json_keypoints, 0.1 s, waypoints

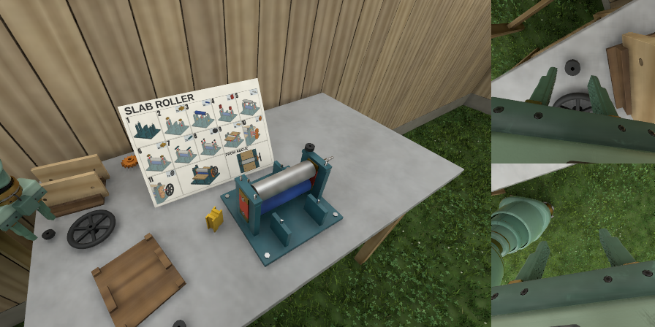R 321 -422 304, 1 1 -100, 39 -92 0, 76. L 518 485 52, 1 0 -100, 96 -27 1, 48. Base. Head -6 43. Camera 155 -8 563, 73 -7 -68, -10 -100 0
{"right": {"points": [319.9, -423.4, 423.6, 301.8, -378.5, 303.8, 339.6, -466.4, 303.4]}, "left": {"points": [516.7, 484.9, 171.9, 550.2, 475.6, 52.2, 484.9, 494.1, 51.7]}, "base": [0.0, 0.0, 0.000], "head": [-0.097, 0.751]}

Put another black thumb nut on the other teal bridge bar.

{"right": {"points": [320.0, -423.8, 423.3, 302.0, -379.0, 303.5, 339.7, -466.9, 303.1]}, "left": {"points": [516.0, 487.4, 139.0, 549.6, 477.6, 19.3, 484.3, 496.1, 18.7]}, "base": [-0.3, -0.1, 0.001]}
